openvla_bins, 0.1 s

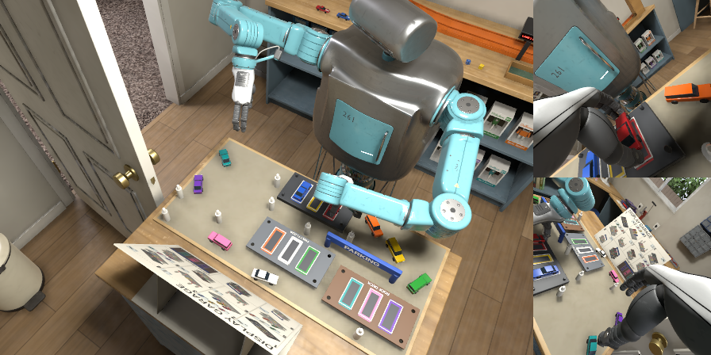R -61 -176 1119, -2 59 81, -21 79 -58, 80, tips 15 0 124, 21 94 125, 4 94 125. L 216 74 1173, -2 59 81, -48 71 -52, 68, tips 15 -5 124, 21 -88 125, 4 -89 125. Base. Camera 1910, 2 -59 -81

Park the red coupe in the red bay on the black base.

128 128 128 128 128 128 212 128 128 128 128 128 128 128 128 128 127 129 131 128 129 129 141 128 128 128 128 128 128 128 128 128 128 128 128
